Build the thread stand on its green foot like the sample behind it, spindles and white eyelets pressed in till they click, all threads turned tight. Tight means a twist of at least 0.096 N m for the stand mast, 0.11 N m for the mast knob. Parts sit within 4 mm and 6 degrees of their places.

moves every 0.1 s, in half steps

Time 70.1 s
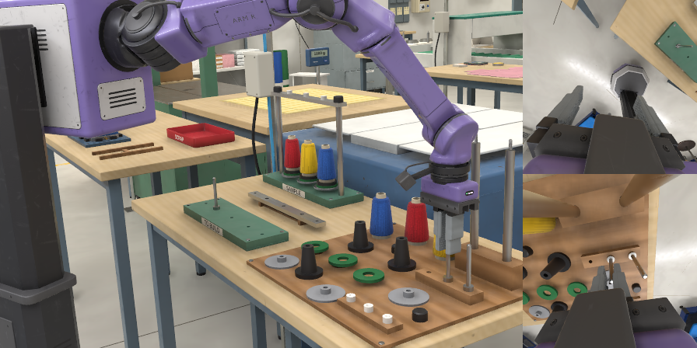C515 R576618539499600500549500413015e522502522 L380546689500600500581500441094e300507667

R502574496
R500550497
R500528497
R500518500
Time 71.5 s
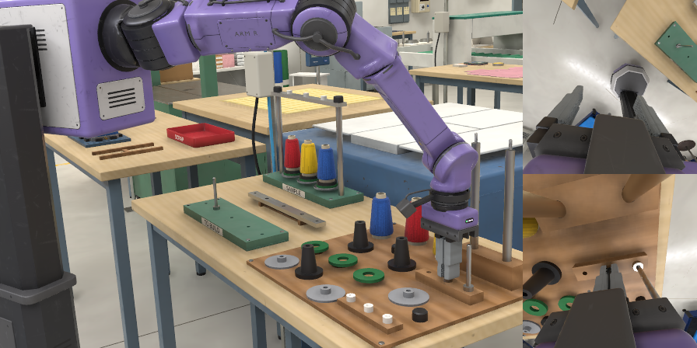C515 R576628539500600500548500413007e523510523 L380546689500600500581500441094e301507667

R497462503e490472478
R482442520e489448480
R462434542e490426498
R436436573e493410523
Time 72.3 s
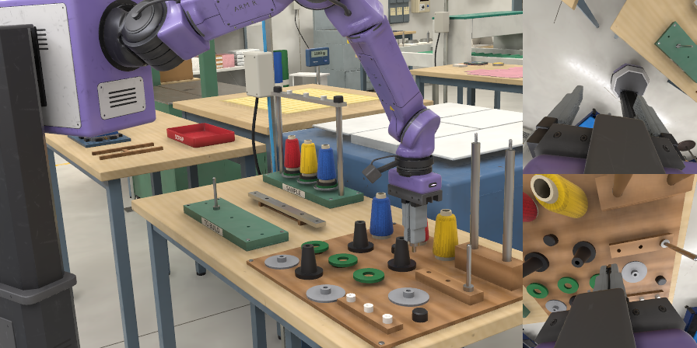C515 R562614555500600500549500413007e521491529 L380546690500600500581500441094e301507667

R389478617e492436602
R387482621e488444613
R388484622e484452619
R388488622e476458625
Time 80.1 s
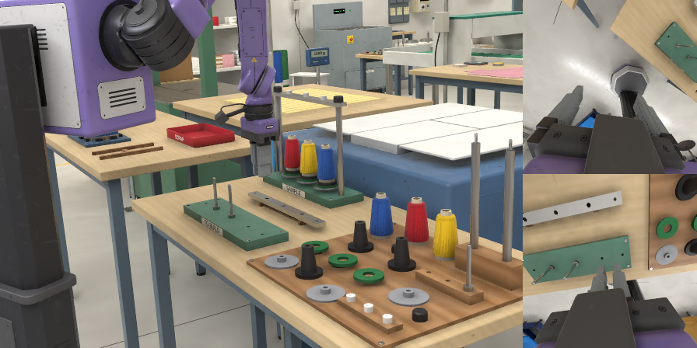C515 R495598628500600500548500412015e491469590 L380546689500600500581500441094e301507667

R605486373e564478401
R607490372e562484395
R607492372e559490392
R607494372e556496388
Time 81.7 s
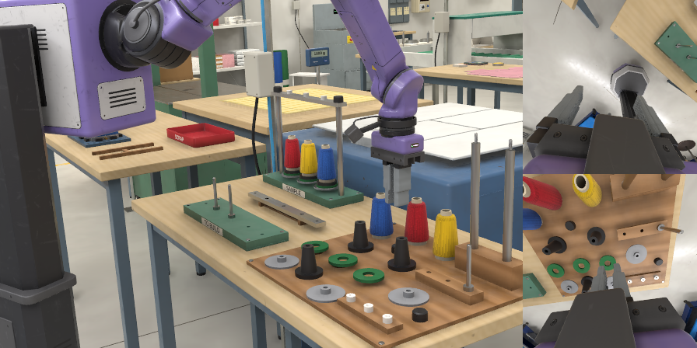C515 R559597554499600500548501412015e514476529 L380546689500600500581500441094e300507667

R610520375e522560467
R608526373
R596536386
R576542407
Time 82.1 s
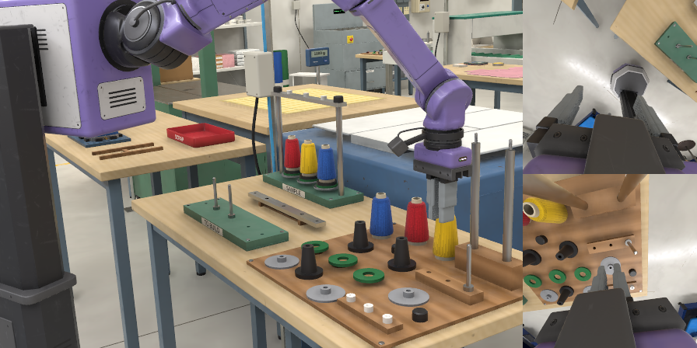C515 R575601536499600500549500413015e518486523 L380546689500600500581500441094e300507667

R553540436
R531528465
R515514483
hold
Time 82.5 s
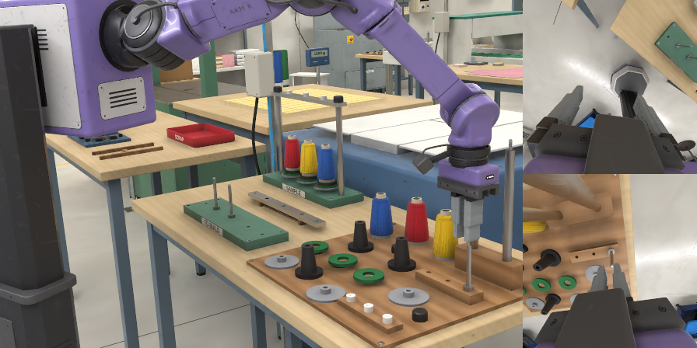C515 R581606528499600500548500413015e519495520 L380546689500600500581500441094e301507667

hold
hold
hold
hold
R504516499
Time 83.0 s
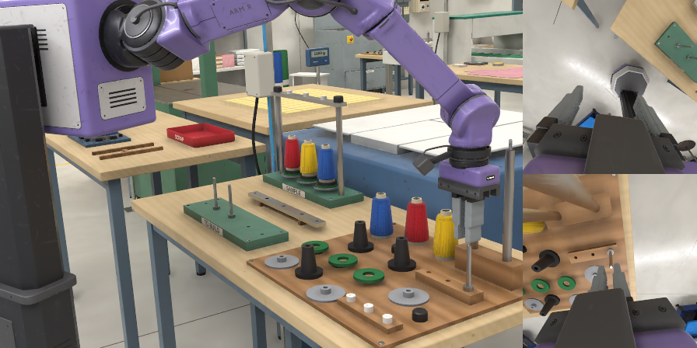C515 R581606528500600500548500412015e520495520 L380546689500600500581500441094e301507667

R509536498
R507568499
R504594499
R503604497
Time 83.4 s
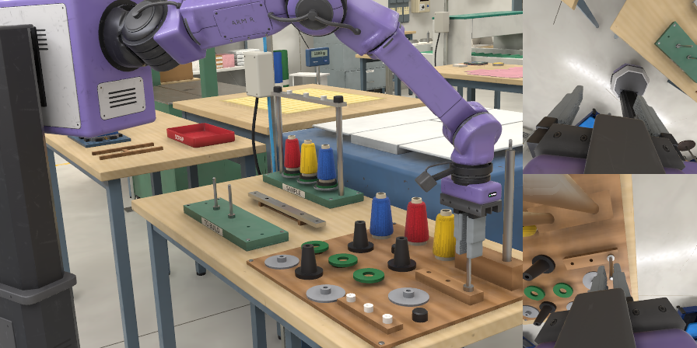C515 R582615528500600500549500413015e521502520 L380546689500600500581500441094e301507667

R501598494502500499500
R501574494
R499550496
R500528497
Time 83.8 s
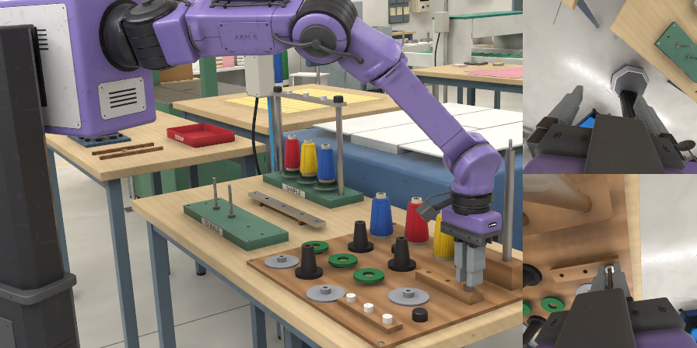C515 R582627527500600500549500413015e522513521 L380546689500600500581500441094e301507667

R500518500
hold
hold
R500506500500500500485
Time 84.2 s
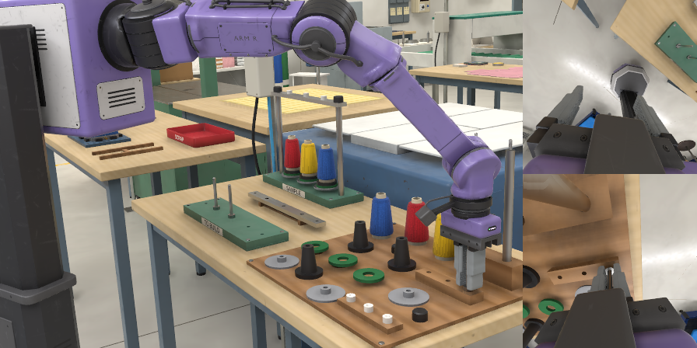C515 R583628527501600500549500413013e523514522 L380546689500600500581500441094e301507667

hold
hold
hold
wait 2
R502482499
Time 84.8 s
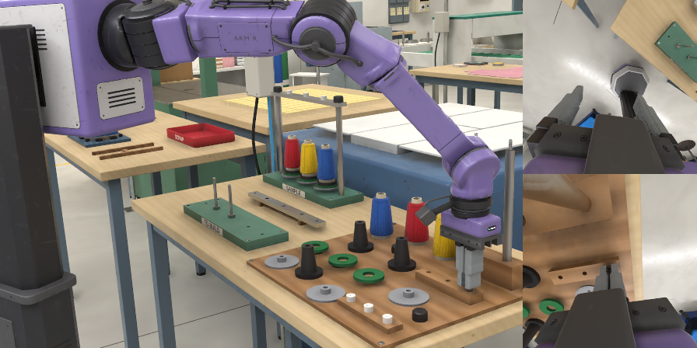C515 R583628527501600500549500413007e523514522 L380546689500600500581500441094e301507667

R498460501e488474466 Le499500498
R485444520e485448469
R469438535e490430485
R446444560
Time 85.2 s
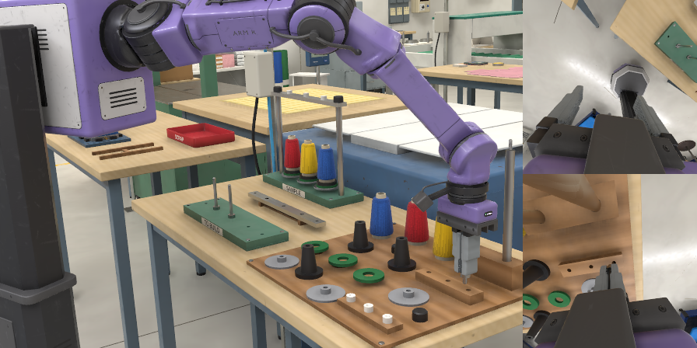C515 R581621530501600500549500413007e521509519 L380546689500600500581500441094e301507667

R422448579
R406454594
R395462606
R388468612
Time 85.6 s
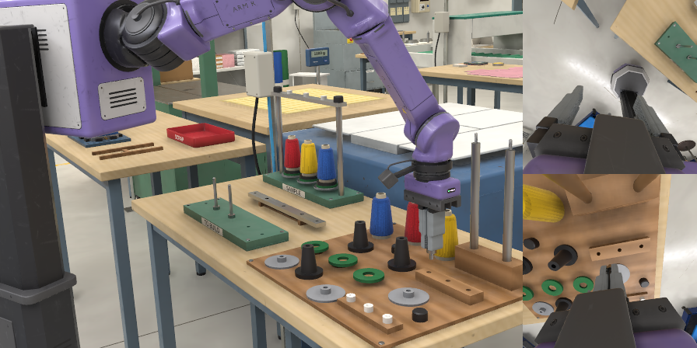C515 R568614544501600500549500413007e521493525 L380546689500600500581500441094e301507667

R384474617
R384480620e490434596
R384484623
R385488625
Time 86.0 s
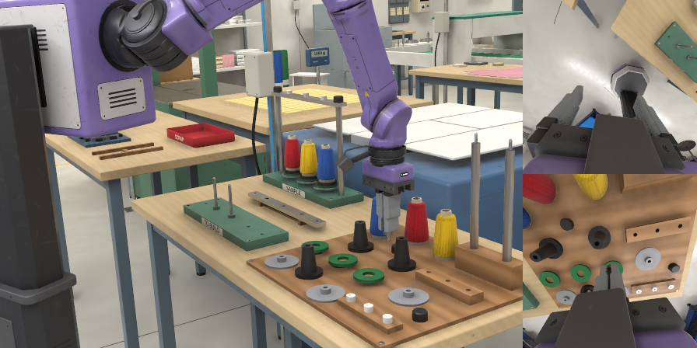C515 R551611562501600500548499412007e519482539 L380546689500600500581500441094e301507667

R384490623
R384492623
R382494622
R382496622
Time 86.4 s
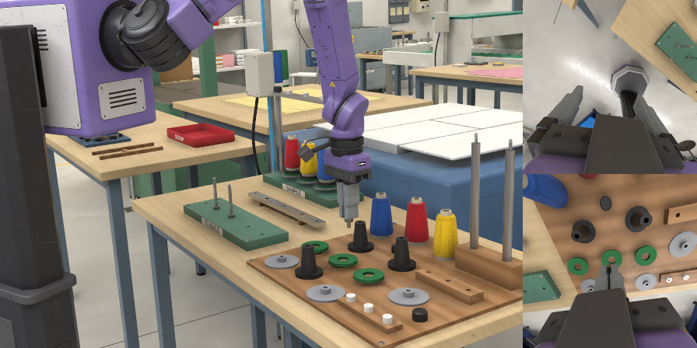C515 R535609580501600500548500412007e515476559 L380546689500600500581500441094e301507667

R384498620
R384500620
R384502620
R385504622
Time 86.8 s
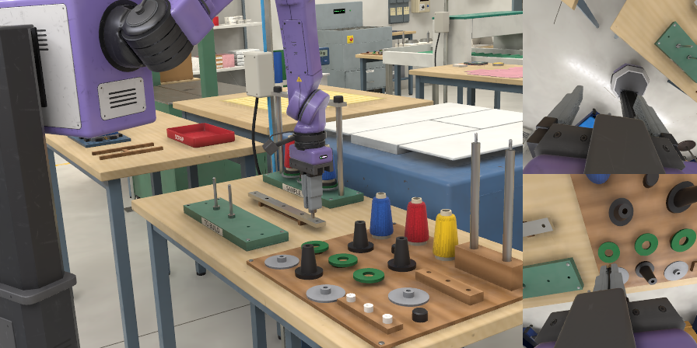C515 R518609598501600500548500412007e506473578 L380546689500600500581500441094e301507667

R385508622
R385510622
R385514622
R387520621
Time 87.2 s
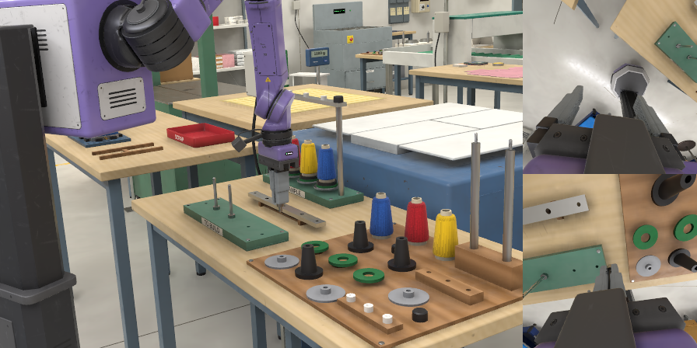C515 R501611616501600500548500412007e493475594 L380546689500600500581500441094e301507667

R388528619e425536576
R398536606
R417544585
R444540558
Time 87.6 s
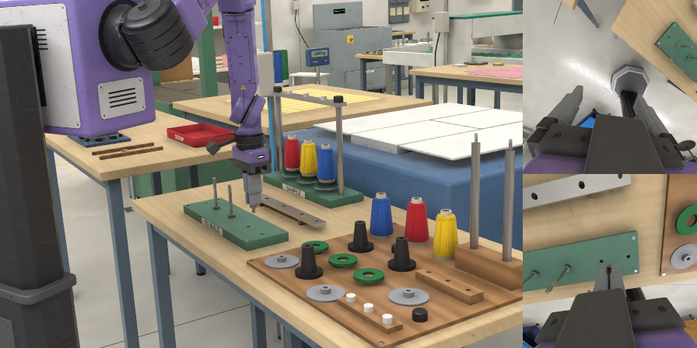C515 R486616631500600500548500413007e482480605 L380546690500600500581500441094e301507667

R468528534501500502500
hold
hold
hold
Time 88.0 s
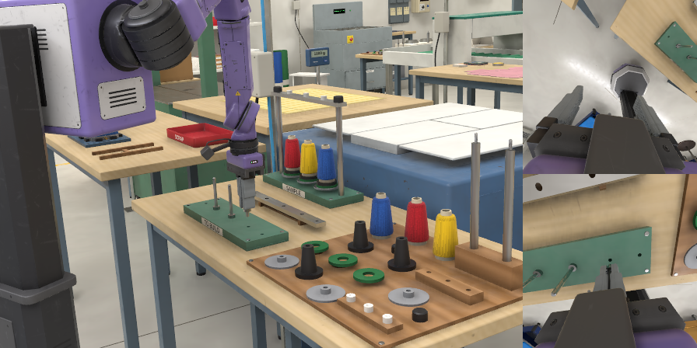C515 R484619634500600500548500413007e480484608 L380546689500600500581500441094e301507667

hold
hold
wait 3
R502520499
R502538499
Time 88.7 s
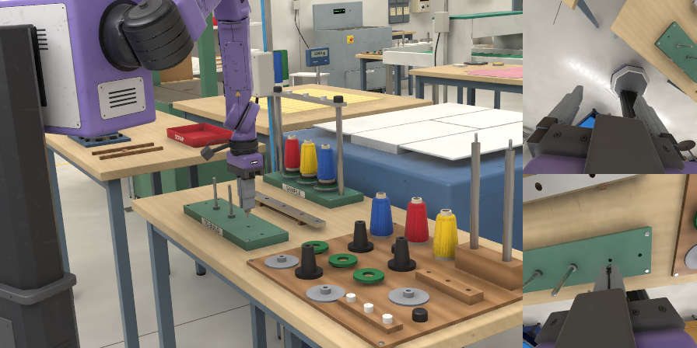C515 R484620634500600500548500413007e480484608 L380546689500600500581500441094e301507667

R502542499
R501532502
R500520500
R500512500
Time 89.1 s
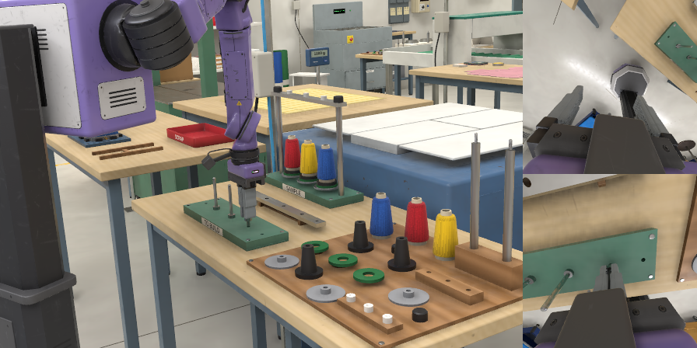C515 R484625634500600500548500413007e480489610 L380546690500600500581500441094e301507667

R499512498
R500510500
R500508500
hold
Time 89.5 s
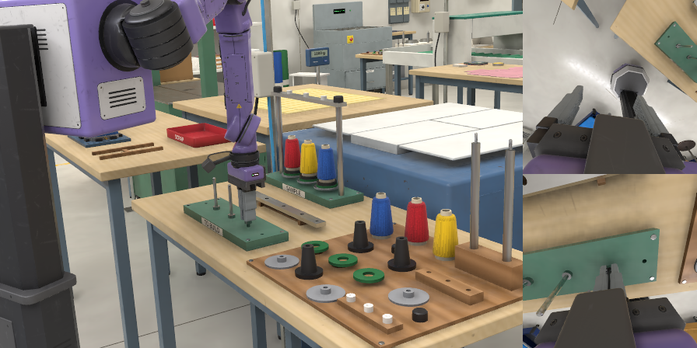C515 R484626634500600500549500413007e480491610 L380546690500600500581500441094e301507667

hold
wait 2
R500510500
R500520500
R500530500
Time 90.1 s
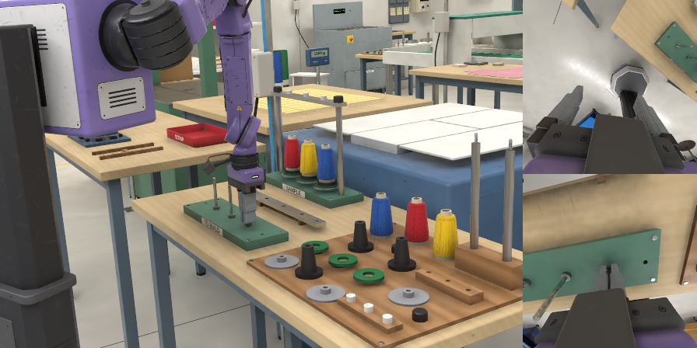C515 R484628634500600500549500413007e480492611 L380546689500600500581500441094e301507667

R500532500
R500530500
R500532500
R500532500498500501500
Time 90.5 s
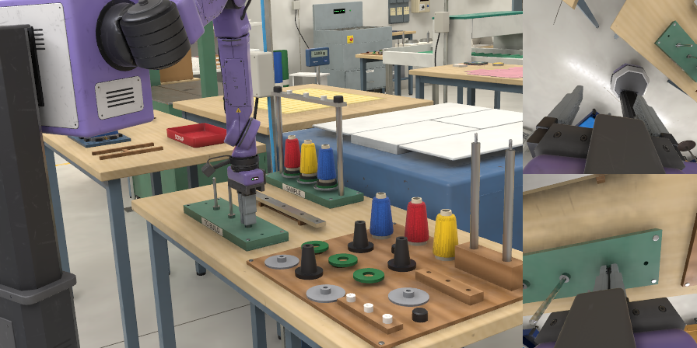C515 R484628634501600501549500413007e480493611 L379546689500600500581500441094e301507667

hold
R500524500
R500514500
R500506500
R500498500
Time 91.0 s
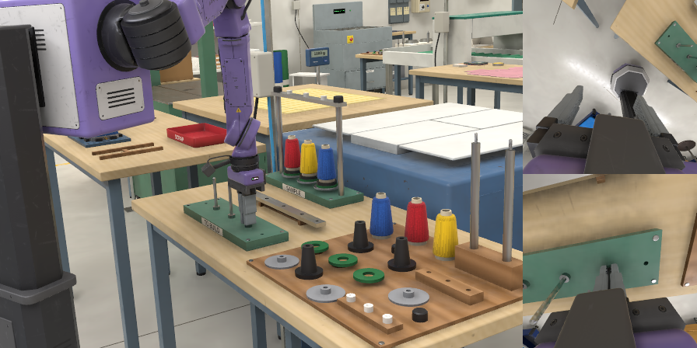C515 R484628634500600500549500413007e480493611 L380546689500600500581500441094e301507667

hold
R500496500
hold
hold
hold
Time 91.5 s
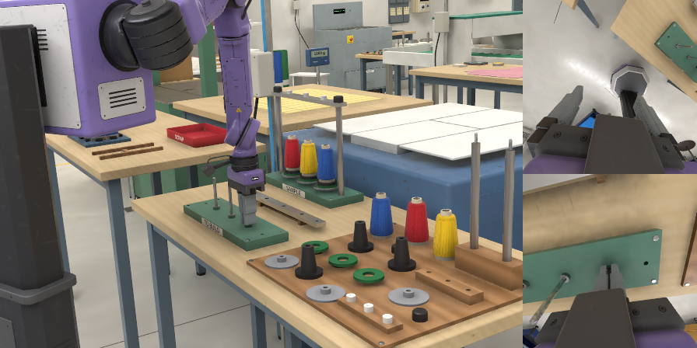C515 R484628634500600500549500413007e480493611 L380546689500600500581500441094e301507667

R500498500498500501510
R500498500498500501508
R500498500
hold
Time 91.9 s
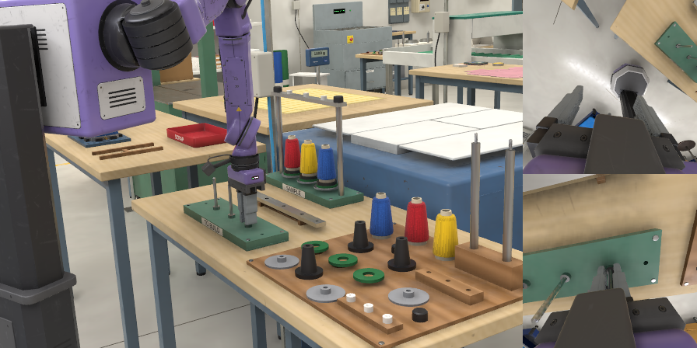C515 R484628634500600500549500413015e480493611 L380546689500600500581500441094e301507667

R500496500
R500474500
R500444500
R500410500
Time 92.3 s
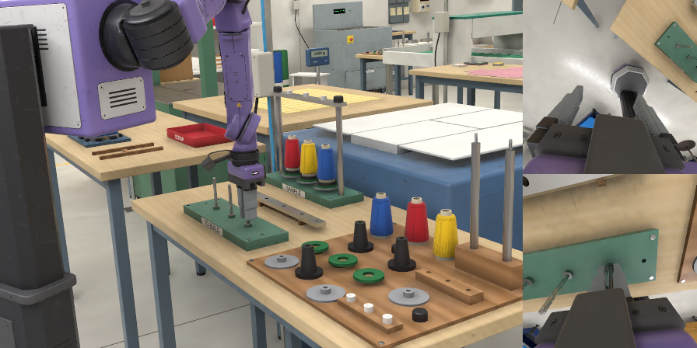C515 R484624634500600500549500413015e480490610 L380546690500600500581500441094e301507667

R500388497
R502392493
R505408483
R513438456
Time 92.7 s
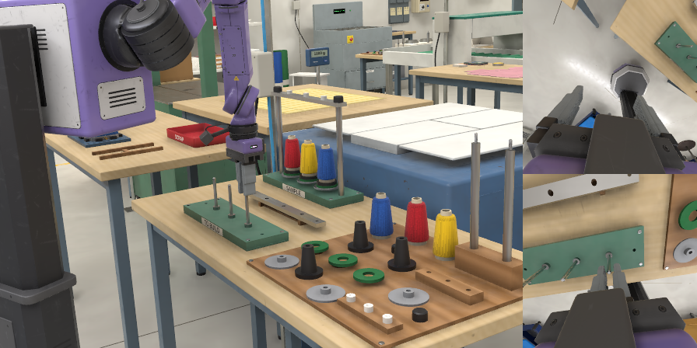C515 R484609633500600500549500413015e479477604 L380546689500600500581500441094e301507667

R525466426500500500520
R535492397
R541512376
R544526367
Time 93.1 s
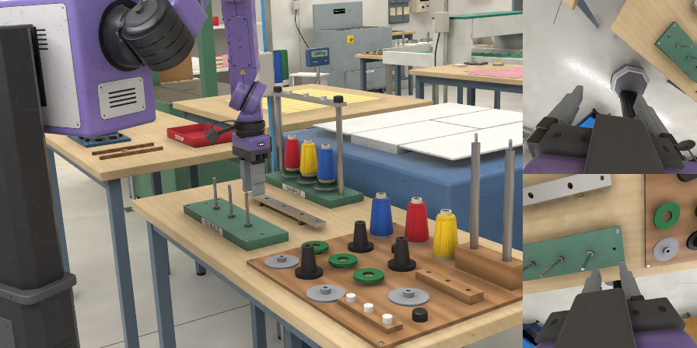C515 R489607619500600500549500413035e483471598 L380546689500600500581500441094e301507667

R545538362
R544546364
R544552367
R540562369
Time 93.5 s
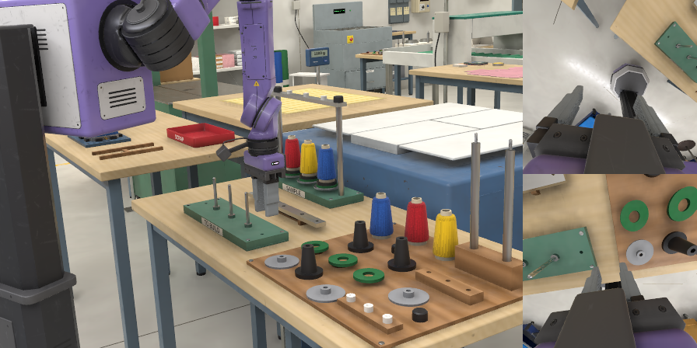C515 R496614599500600500549500413035e491474595 L380546689500600500581500441094e300507667

R538568379
R531568402e551574505
R522562428
R514544457
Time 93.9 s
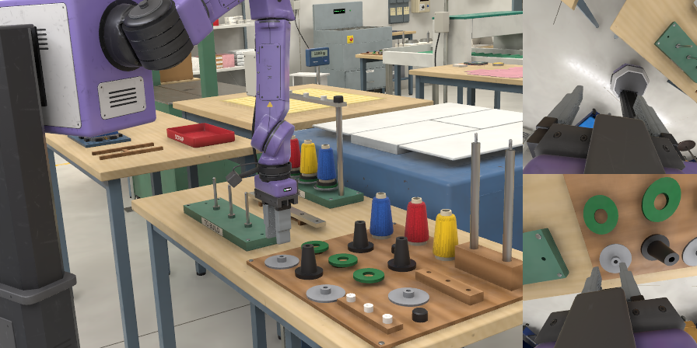C515 R501623585500600500549500413035e500484595 L380546689500600500581500441094e300507667

R506526479
hold
hold
hold
hold
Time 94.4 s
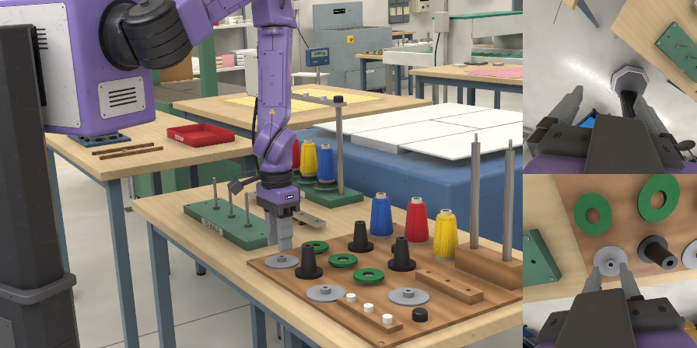C515 R501626583500600500549500413035e501488596 L380546689500600500581500441094e300507667

hold
R502518499
R503534497
R505544496
R503542497
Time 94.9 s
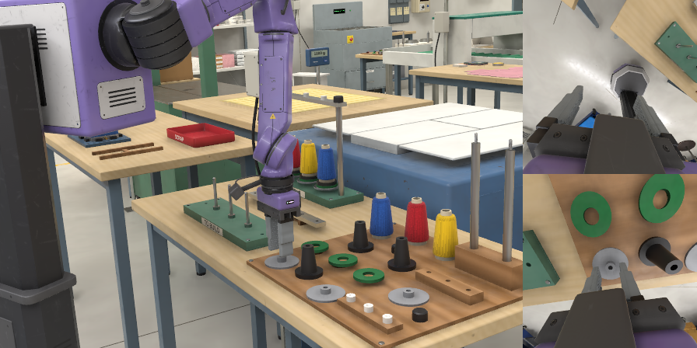C515 R502629583500600500549500413035e502491597 L380546689500600500581500441094e300507667

hold
R500516500
hold
R499502498500500500480
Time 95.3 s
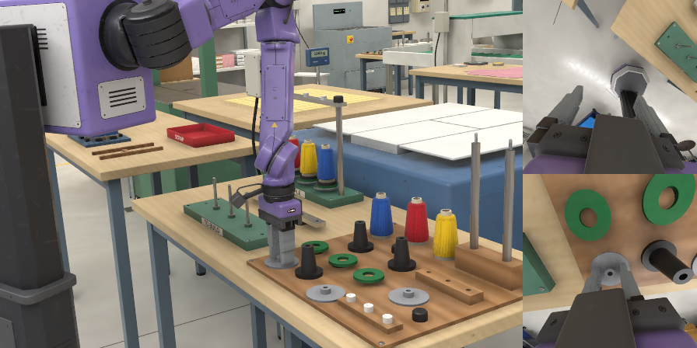C515 R502633583500600500549500413035e502495598 L380546689500600500581500441094e300507667

hold
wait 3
R500500500500500500494
hold
hold
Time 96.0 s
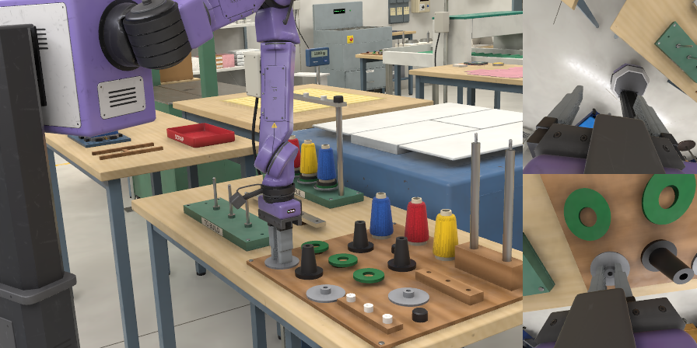C515 R502633583500600500549500413019e502495598 L380546689500600500581500441094e300507667

R498470507
R494440518
R483408542
R470394571
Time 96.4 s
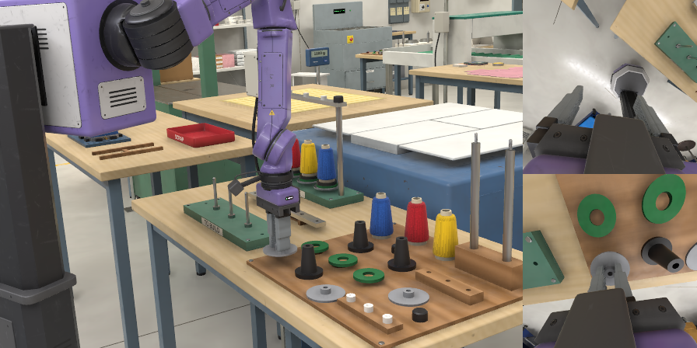C515 R501625586500600500549500413019e501488596 L380546689500600500581500441094e301507667

R456396598
R447406618
R442420632
R439432637
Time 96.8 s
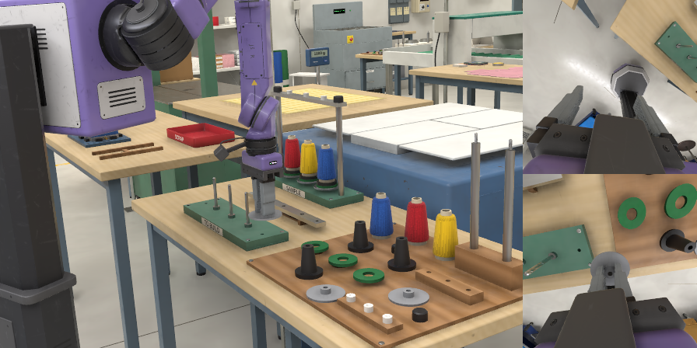C515 R493611603501600500548500413019e490473596 L380546689500600500581500441094e301506667

R438444643
R435452645
R433460650e450494520
R432464651e453506525
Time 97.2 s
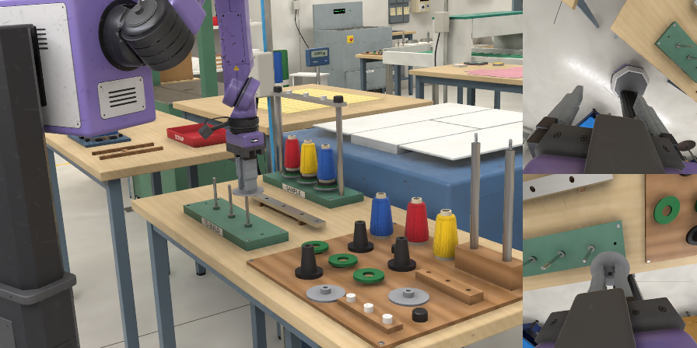C515 R484603624500600500548500413019e479469598 L380546689500600500581500441094e301506667

R432472654
R433478652
R432486654
R430492655e473556546
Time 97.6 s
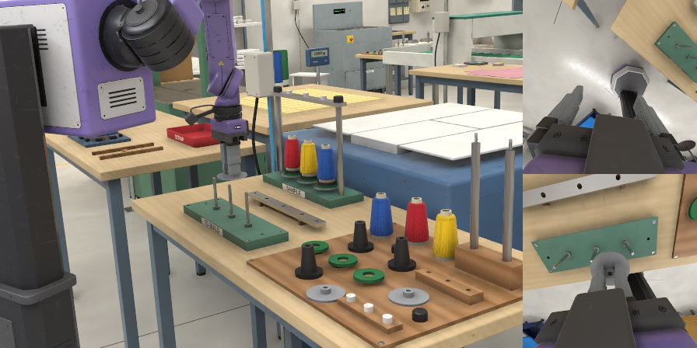C515 R474600647500600500548500413019e473472603 L380546689500600500581500441094e301507667

R429504653e491576549
R434516647e505592547
R446530621e511596542
R462540590e512590534
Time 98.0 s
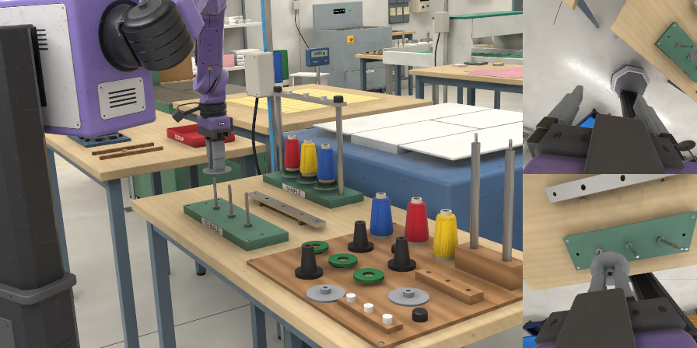C515 R464602667500600499549499413019e472484610 L380546690500600500581500441094e301507667

R479536553
hold
hold
hold
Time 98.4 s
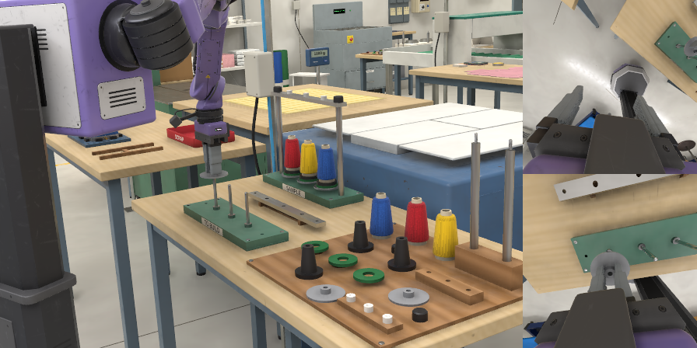C515 R462606672500600500549500413019e473492613 L380546690500600500581500441094e301507667

hold
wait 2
R501504502
R501508502e508512501
R501512502e514514499
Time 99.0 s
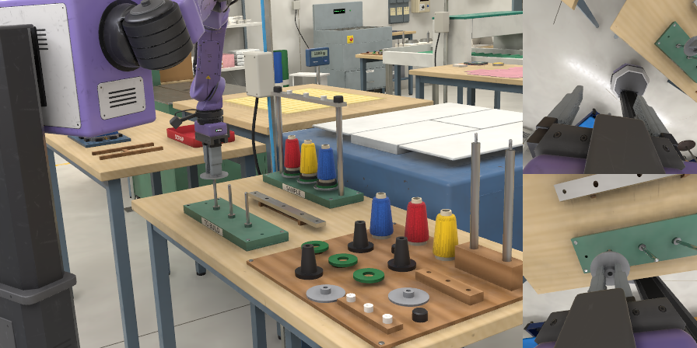C515 R462607672500600500549500413019e473493613 L380546689500600500581500441094e301507667

R500514500e516518500
R502514499e517516499
R502512499e513514500
R500508500
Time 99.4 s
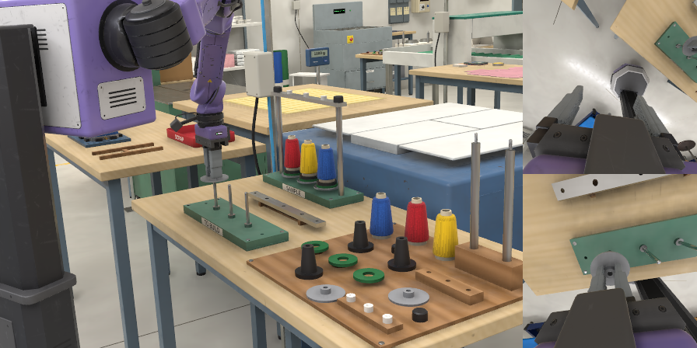C515 R462609672500600500549500413019e475495613 L380546690500600500581500441094e301507667

hold
hold
hold
hold
R500522500
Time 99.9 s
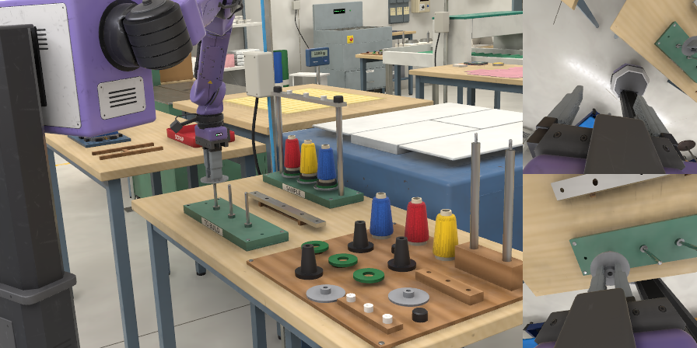C515 R462609672500600500549500413019e476496614 L380546689500600500581500441094e301507667

R500548500e506544508
R500578500e510572510
R500594500
R502588499
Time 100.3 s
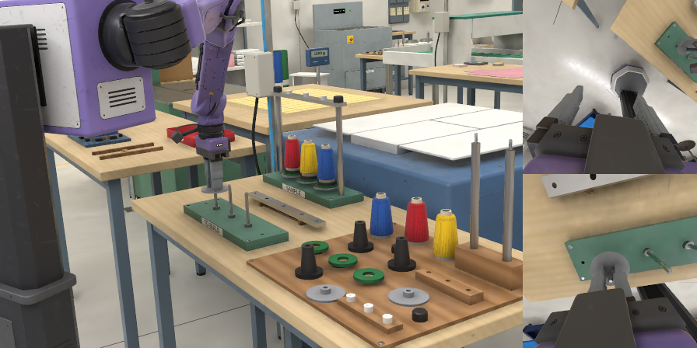C515 R462618672500600500548500413019e477504615 L380546689500600500581500441094e300507667

R502570499
R500544500
hold
hold
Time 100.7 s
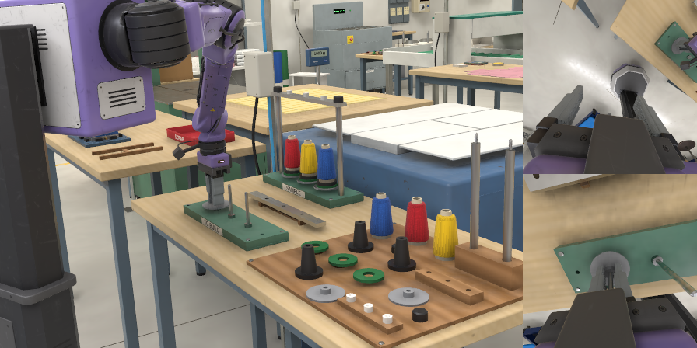C515 R462627672500600500549500413019e476512616 L380546690500600500581500441094e301507667

hold
hold
R500500500500500500514
hold
